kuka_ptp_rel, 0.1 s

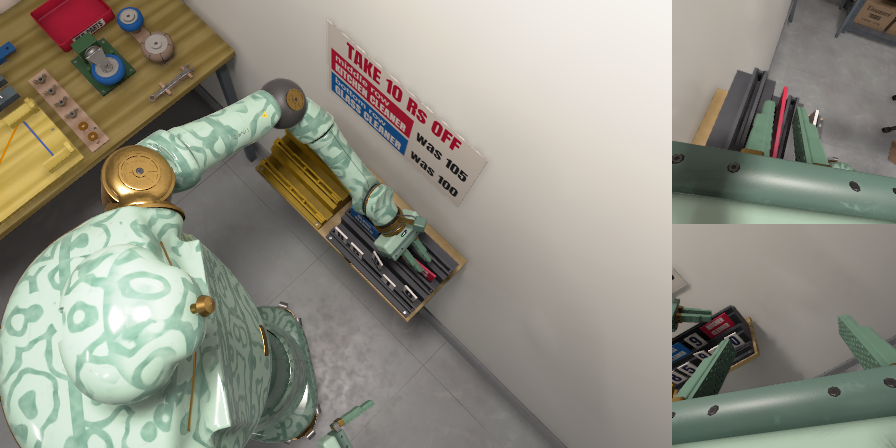R joints -30 48 -26 125 111 27 95, 326 -219 220, 90 32 -29, 28 -94 -18, 110. L joints 69 35 -117 79 -6 0 -99, 514 112 146, 44 -62 -65, -82 -58 0, 21. Torso joints 545. Base. Camera 250 -129 1373, 7 29 -95, 97 -23 0

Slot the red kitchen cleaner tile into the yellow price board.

R: PTP_REL {A1 0.01, A2 0.00, A3 -0.02, A4 0.02, A5 0.01, A6 0.03, A7 -0.05}
L: PTP_REL {A1 -1.87, A2 -0.17, A3 1.71, A4 -1.77, A5 -0.95, A6 1.47, A7 -0.87}
